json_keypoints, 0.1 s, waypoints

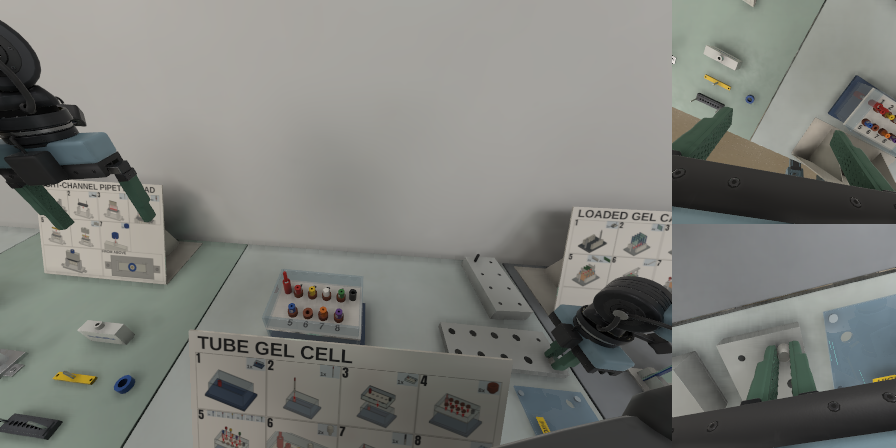R 286 -523 876, 0 0 -100, -96 28 0, 13. L 504 298 1201, 0 0 -100, 0 -100 0, 110. Base. Camera 156 -14 1405, 79 -13 -60, -17 -99 0
{"right": {"points": [286.4, -523.5, 995.5, 302.0, -527.7, 875.5, 270.0, -518.5, 875.6]}, "left": {"points": [504.1, 298.4, 1320.5, 504.5, 233.2, 1200.6, 504.4, 363.2, 1200.4]}, "base": [0.0, 0.0, 0.000]}

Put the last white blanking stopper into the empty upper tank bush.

{"right": {"points": [285.0, -522.7, 1015.5, 295.8, -525.9, 895.6, 276.3, -520.3, 895.5]}, "left": {"points": [504.2, 298.1, 1320.9, 504.3, 233.0, 1200.9, 504.1, 363.0, 1200.9]}, "base": [-0.2, 0.3, 0.000]}
